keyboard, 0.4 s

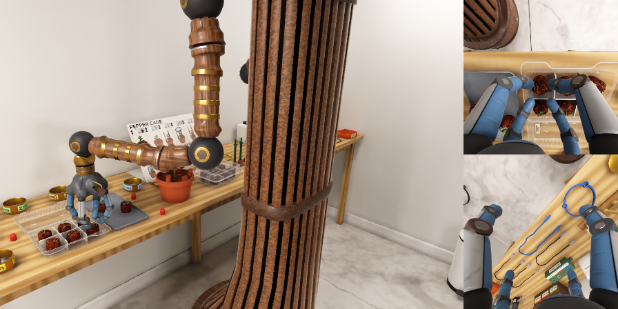R 462 446 1987, 0 100 1, -68 -1 73, 195, tips 0 -110 179, 109 0 179, 0 109 179, -109 0 179. L -478 635 1089, 0 100 1, 2 1 -100, 45, tips 0 33 179, 33 0 179, 0 -32 179, -32 0 179. Base. Camera 702, 1 33 94, 100 -3 0

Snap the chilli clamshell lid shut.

L> a7 r5 w4 z4 thumb 0 3 0 index 2 0 0 middle 0 -2 0 ring -3 0 0
